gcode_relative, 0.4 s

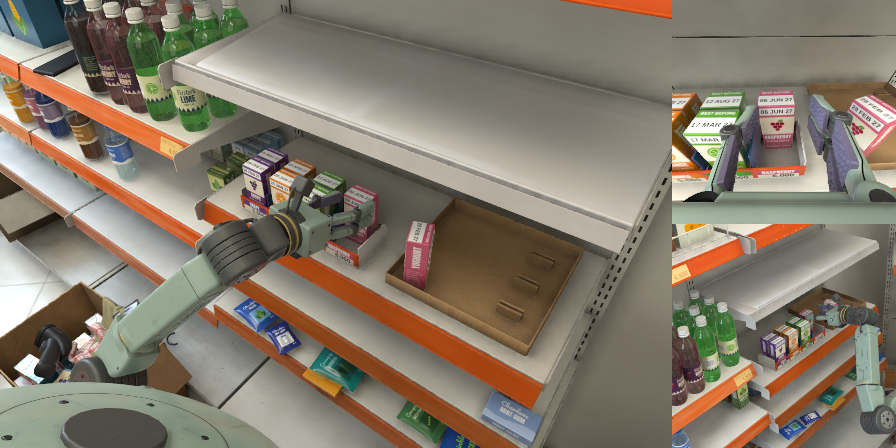R 697 -31 883, 84 -45 -29, -47 -88 0, 59. Base. Camera 70 -172 1417, 72 19 -67, 22 -97 -4

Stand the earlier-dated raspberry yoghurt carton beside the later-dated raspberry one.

G91 G1 X-19.1 Y-13.9 Z12.7 A0.1 B-0.2 C-14.3 S62.0
